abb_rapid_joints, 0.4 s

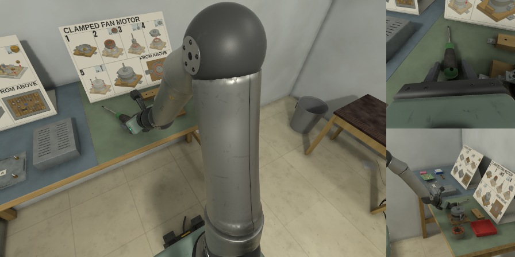R joints 17 17 18 132 137 26 21, 570 75 19, 74 35 -57, 43 -90 -1, 54. Torso joints 329. Base. Camera 2 112 540, 59 -33 -74, -48 -88 0
MoveAbsJ [16.8,17.3,17.9,132.0,137.3,26.0,20.7], vmax, fine, tool0;
g_MoveTo 53.8;
Set_torso [329.2];
Set_base [0.0,0.0,0.0];

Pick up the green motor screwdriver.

MoveAbsJ [16.9,17.3,17.9,132.1,137.1,26.1,20.7], vmax, fine, tool0;
g_MoveTo 22.4;
Set_base [0.2,0.0,0.0];
